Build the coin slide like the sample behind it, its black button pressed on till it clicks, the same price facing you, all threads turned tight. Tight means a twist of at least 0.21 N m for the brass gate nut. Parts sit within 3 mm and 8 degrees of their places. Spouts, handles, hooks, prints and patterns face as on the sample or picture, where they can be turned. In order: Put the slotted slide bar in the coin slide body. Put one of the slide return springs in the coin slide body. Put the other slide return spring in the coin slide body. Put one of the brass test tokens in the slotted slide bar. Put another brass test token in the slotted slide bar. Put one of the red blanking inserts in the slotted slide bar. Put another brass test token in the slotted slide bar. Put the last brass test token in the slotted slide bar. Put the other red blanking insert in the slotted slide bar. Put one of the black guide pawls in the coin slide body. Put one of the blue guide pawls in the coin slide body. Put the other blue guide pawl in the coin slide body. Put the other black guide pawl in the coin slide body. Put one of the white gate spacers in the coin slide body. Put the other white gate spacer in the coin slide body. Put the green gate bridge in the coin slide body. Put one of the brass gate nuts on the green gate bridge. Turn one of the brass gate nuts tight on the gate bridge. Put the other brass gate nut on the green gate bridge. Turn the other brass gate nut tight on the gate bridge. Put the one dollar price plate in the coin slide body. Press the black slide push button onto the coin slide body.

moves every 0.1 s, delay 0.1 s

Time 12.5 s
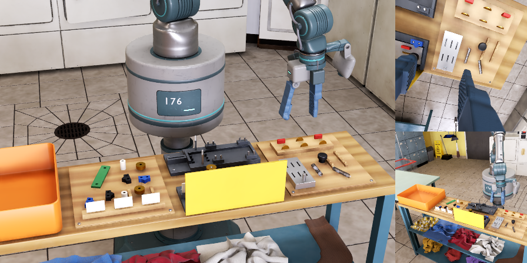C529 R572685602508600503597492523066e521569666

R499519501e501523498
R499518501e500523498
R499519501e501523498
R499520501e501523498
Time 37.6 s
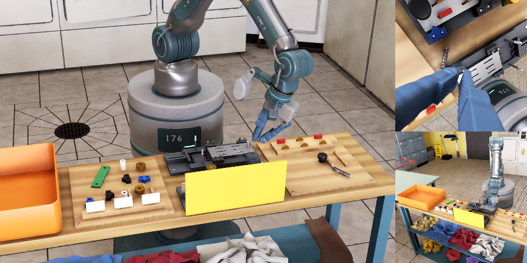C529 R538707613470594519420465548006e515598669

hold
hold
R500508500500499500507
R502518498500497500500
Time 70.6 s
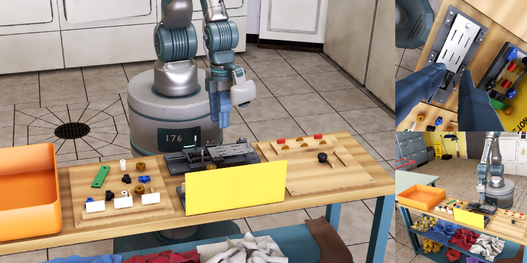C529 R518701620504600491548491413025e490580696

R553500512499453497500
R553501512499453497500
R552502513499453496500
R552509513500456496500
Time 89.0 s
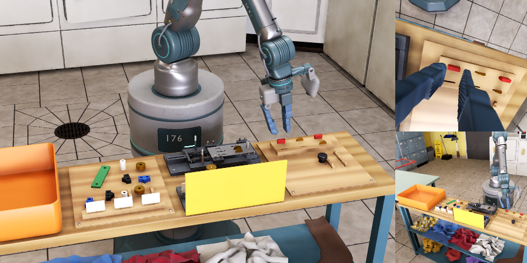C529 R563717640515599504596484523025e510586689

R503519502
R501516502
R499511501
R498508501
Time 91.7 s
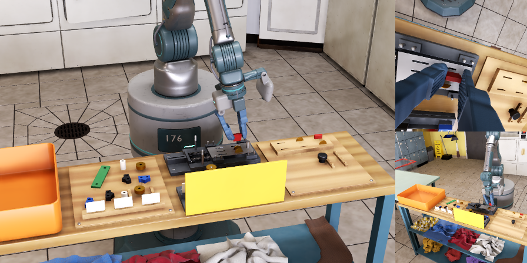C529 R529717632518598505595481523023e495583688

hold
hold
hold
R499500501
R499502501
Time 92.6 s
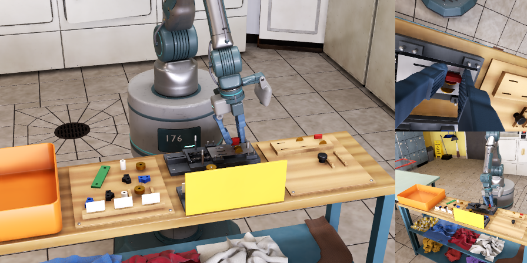C529 R529720632518598505596481523023e495584685

R499504501
R499504501
hold
R500500501
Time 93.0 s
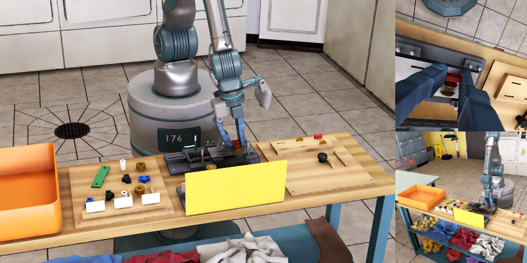C529 R529723632518598505596481523023e496585684

hold
hold
R499499501
R499499501500500500510
R499499501500500500505
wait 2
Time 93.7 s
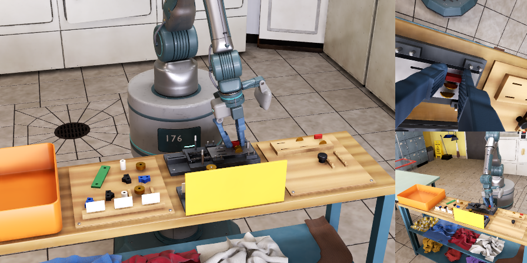C529 R529723632518598505596482523031e496585683

hold
hold
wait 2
R500497501
R500495501
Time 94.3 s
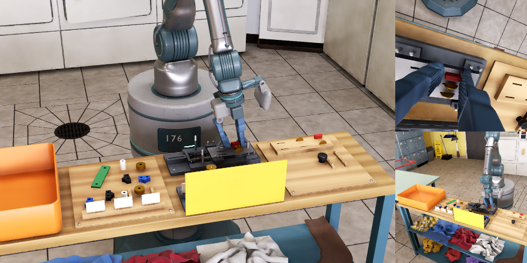C529 R529723632518598505596482523028e496585684

R500494501
R500493501
hold
hold
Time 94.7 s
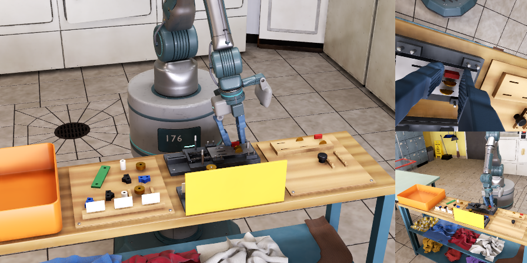C529 R529721632518598505596481523028e496584685

hold
hold
R502490501500500500497
R509481502
R526481506
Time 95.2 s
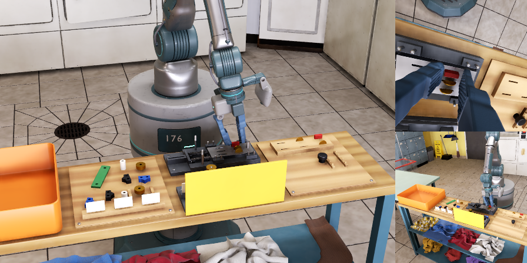C529 R530718632518598505596482523026e495583688

R544486510
R556492512
R559496512
R559499513
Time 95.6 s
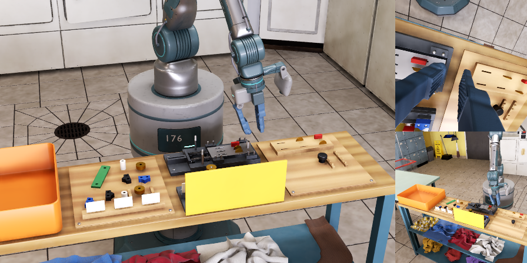C529 R546713636517598505596482523025e501583691

R556501513
R548503511
R538505508
R524506506
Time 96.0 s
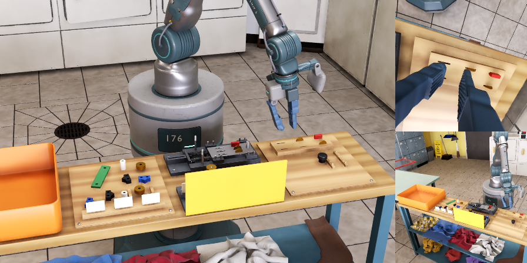C529 R569714642516599505596483523025e512586690

R512506504
R504503502
hold
hold
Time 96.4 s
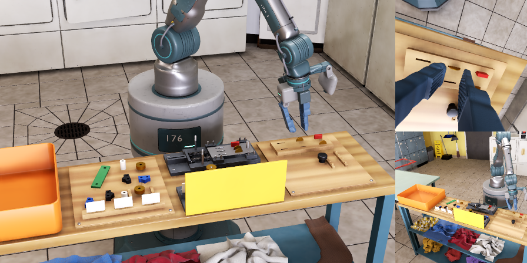C529 R577717644517598505596482523025e516588689

hold
R501508501
R503517502
R503519502
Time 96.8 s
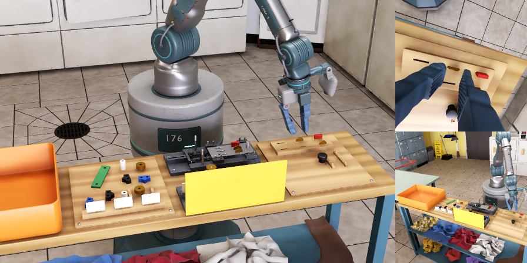C529 R577719644517598505596482523025e517589688

R501515502
R498512501
R497508501
R498503500
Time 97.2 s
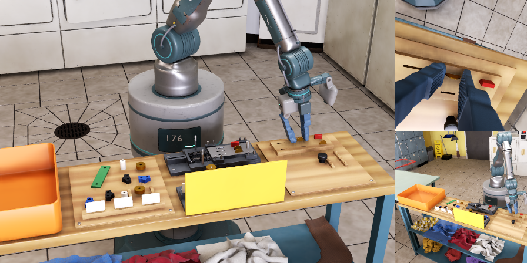C529 R578726644517598505596482523025e521592685

hold
hold
R499500501500500500491
hold
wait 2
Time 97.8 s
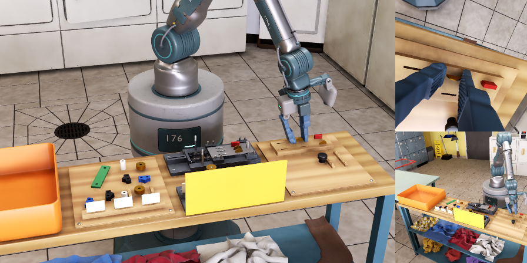C529 R577727644517598505596482523025e521592685

hold
hold
R499499500500500500495
hold
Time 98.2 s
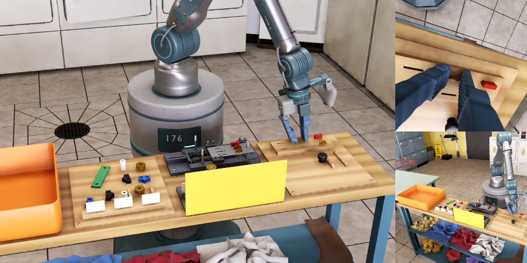C529 R577727644517598505596482523019e521593685

hold
hold
R500495501
R500489501
R498482501
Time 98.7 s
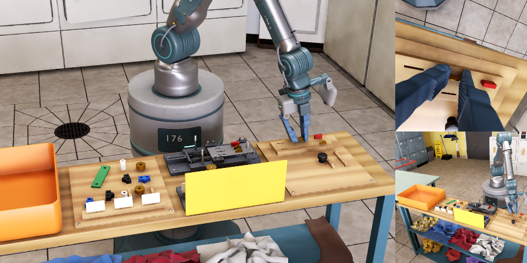C529 R578726644517598505596482523019e521592685

R493477500
R477473496
R459474492
R444482488
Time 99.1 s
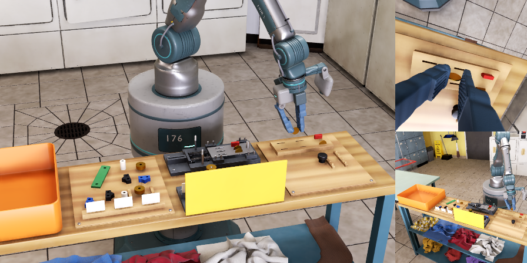C529 R571716642517598505596482523019e515588689

R437492488
R435497487
R435499487
R435501488
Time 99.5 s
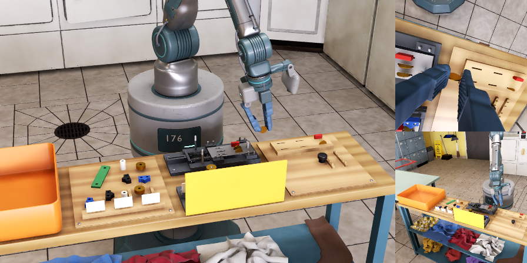C529 R545713636519598505595481523019e501583691

R438503489
R447506491500500501500
R458510493
R474513495
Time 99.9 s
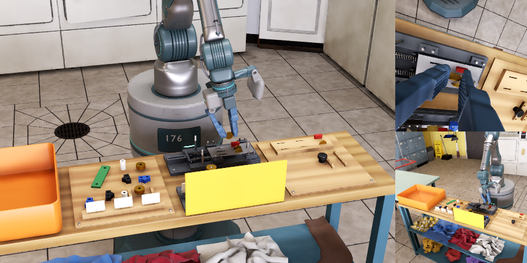C529 R521715630519598505595480523019e492582689

R488512498
R496507500
hold
hold
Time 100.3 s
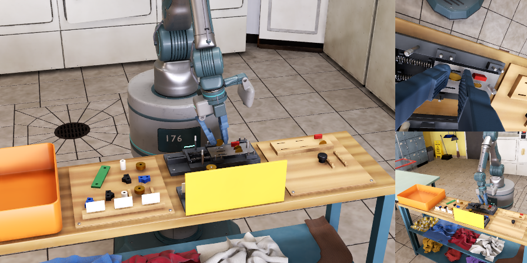C529 R516719629518598505596481523019e490584685

hold
hold
hold
R501499501
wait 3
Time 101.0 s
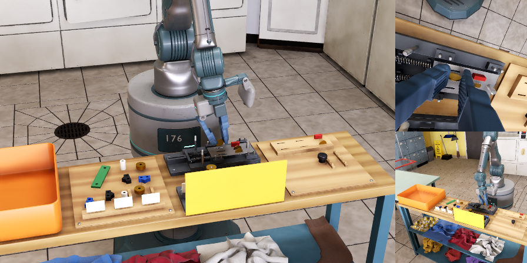C529 R516719629518598505596481523019e490584685

R499500501
R499502501
R500504501
R500504501
R500504501
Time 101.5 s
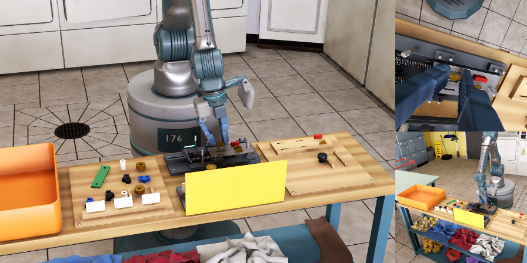C529 R516721629518598505596481523019e490584684

R500503501
R500504501
R499504501
R499503501
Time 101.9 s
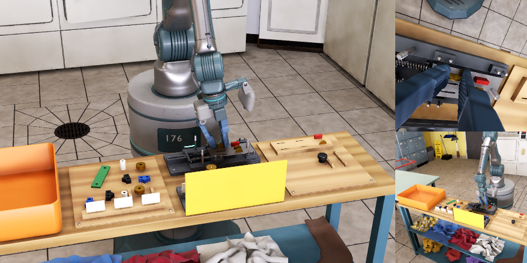C529 R517723629518598505596481523019e491585682

hold
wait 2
R500498501500500500510
R500499501500500500507
R500499500
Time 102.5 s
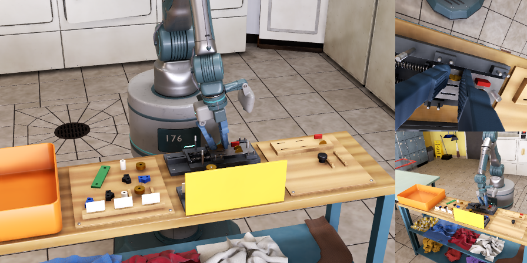C529 R516723629518598505596481523019e491585682

hold
hold
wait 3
R500497501
R501495501
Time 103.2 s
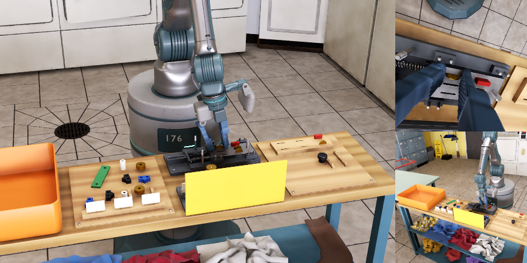C529 R517723629518598505596481523026e491585682

R504488502
R510481502
R526478503
R544480504
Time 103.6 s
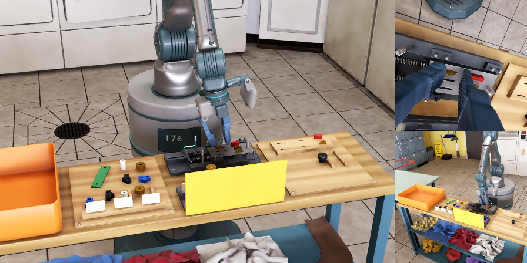C529 R519719629518598505596482523026e491584685

R557488505
R561495506
R563498506
R563499507
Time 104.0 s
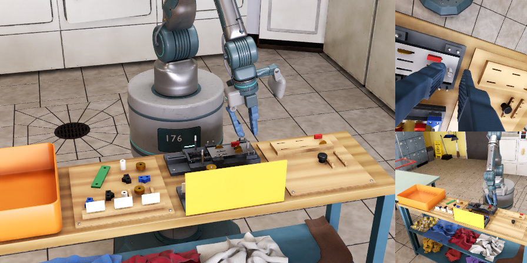C529 R541713632517598505596483523026e499584688

R563499507
R563499506
R561500506
R558501506
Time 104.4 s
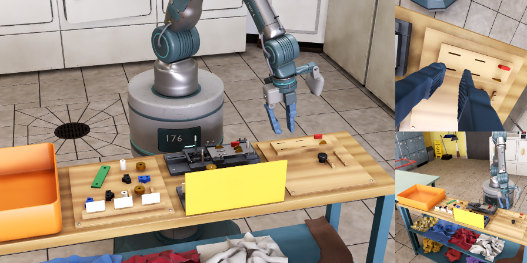C529 R568713635516599505596483523026e512588687

R550503505
R539505505
R525506503
R513506502
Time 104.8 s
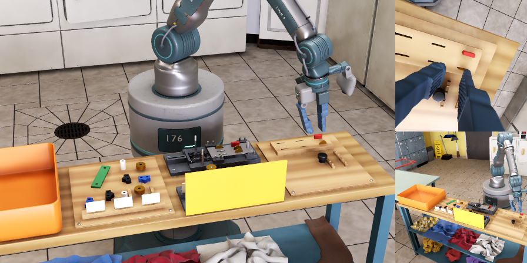C529 R590715638516599505596483523026e524593685

R504504501
R500501501499500499500
hold
hold
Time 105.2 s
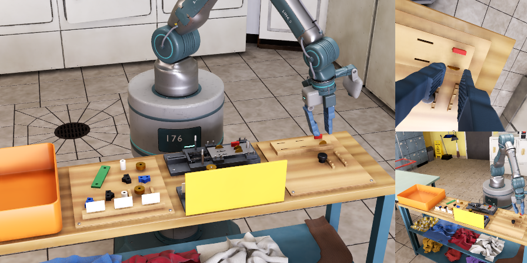C529 R593717639517598505596482523026e526595685

hold
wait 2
R498498500
hold
R499498501
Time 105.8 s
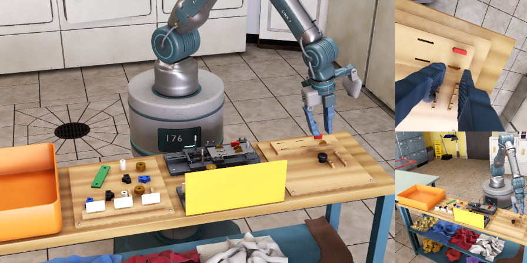C529 R593717638517598505596482523026e526595685

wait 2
R501507501
R503516502
R503519502
R501516502
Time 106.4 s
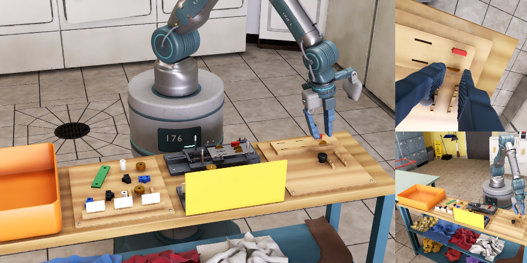C529 R594721639517598505596482523026e528597684

R499511501
R498508501
R498503500
hold
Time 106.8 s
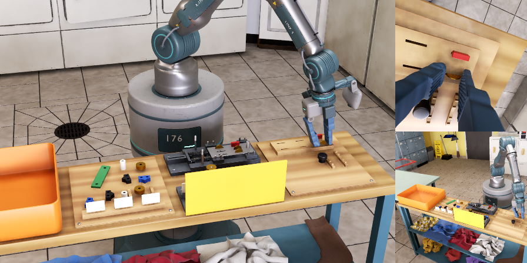C529 R594727639517598505596482523025e530599682

R499500501
hold
R499500501500500500491
hold
hold
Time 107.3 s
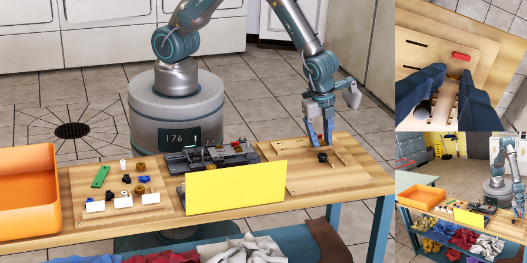C529 R594727639517598505596483523025e530599682

hold
hold
hold
R499495501500500500495
R499489501
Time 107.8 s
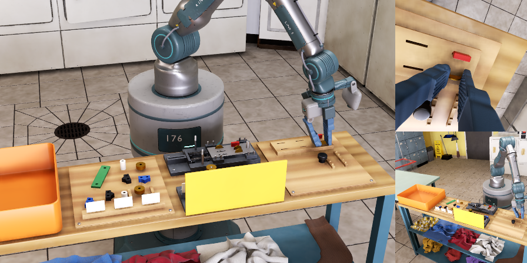C529 R594727639517598505596482523019e530599681

R498482500
R493477499
R476476496
R457478492
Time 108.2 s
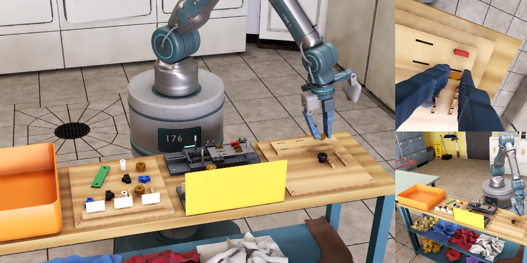C529 R592719638517598505596482523019e527596684

R443485489
R437493488500500500500
R436498488
R435499488
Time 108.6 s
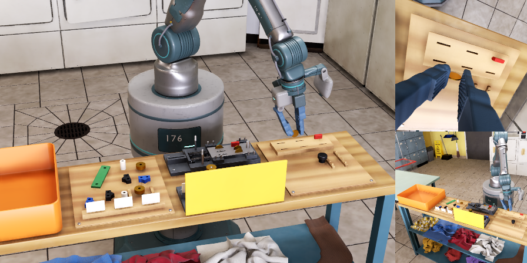C529 R565714631519598505595481523019e510588685

R435499487
R435499487
R436500488499499501500
R438502489
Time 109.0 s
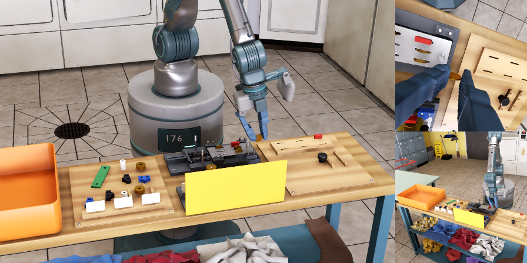C529 R537714625519598505595480524019e498585684

R447504490
R458507492
R474509495
R486509498
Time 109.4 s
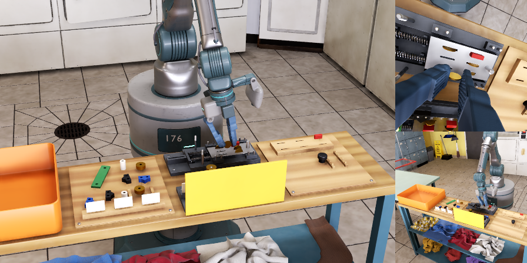C529 R520717621519598505595480524019e492585682

R495505500
hold
R500499501
hold
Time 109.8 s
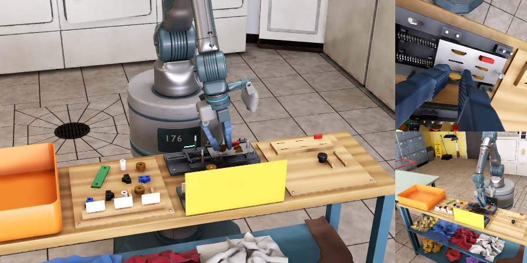C529 R518719620518598504595481524019e491586680

hold
hold
hold
R500500501
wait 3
R500499501
R500500501
R500502501
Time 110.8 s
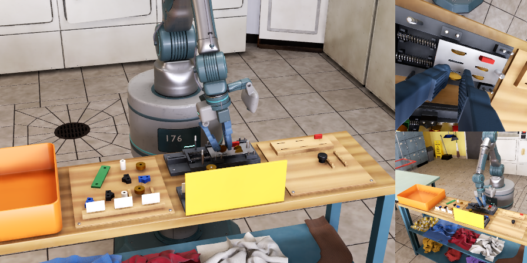C529 R518719620518598504595481524019e491586680

R500504501
R500504501
R500504501
R499504501
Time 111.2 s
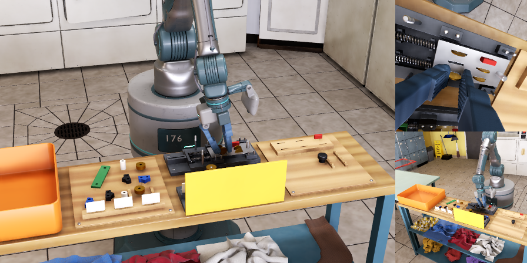C529 R519721620518598504595481524019e492587678

R499505501
hold
R500501501
hold
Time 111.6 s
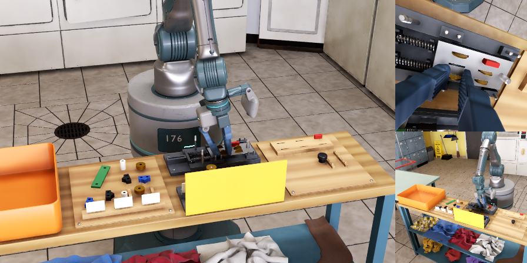C529 R518723620518598504595481524019e492588677

hold
hold
R499498501500499500510
R499498501500499500506
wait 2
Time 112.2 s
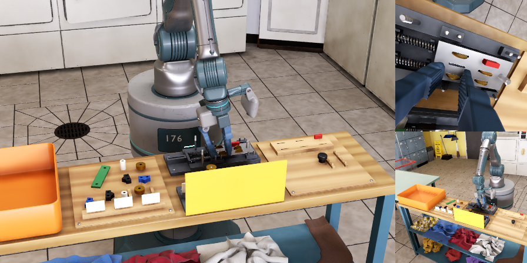C529 R518723620518598505595481525029e492588677

hold
hold
R500499501
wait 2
R500498501
R501495501
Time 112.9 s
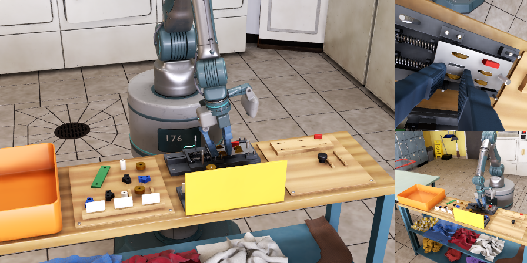C529 R518723620518598505595481525025e492588677

R502486501
R506479503
R524478508
R543481514
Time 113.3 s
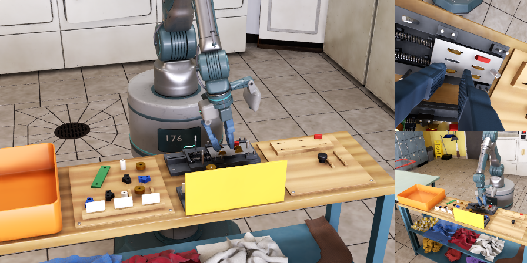C529 R523716622518598504595481525025e493585683

R555488518500501501500
R559494520
R561498521
R561499521
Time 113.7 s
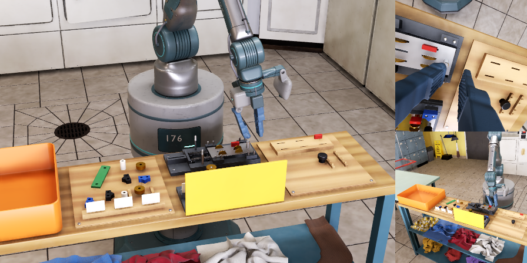C529 R544713630516599504596483524025e500584687

R561499521500501499500
R561499520500501500500
R560500520
R557501520501500499500
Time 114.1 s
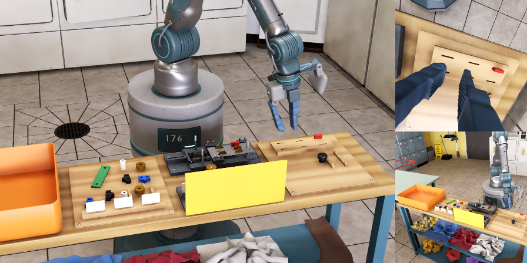C529 R574713640515599504596485523025e514587690

R548503517
R538505513
R525506509
R513507505
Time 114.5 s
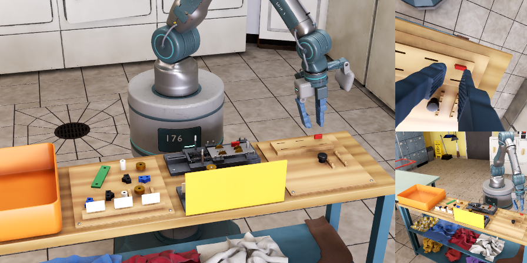C529 R590715646515599504596485523025e522591690

R505504502
hold
hold
hold
hold
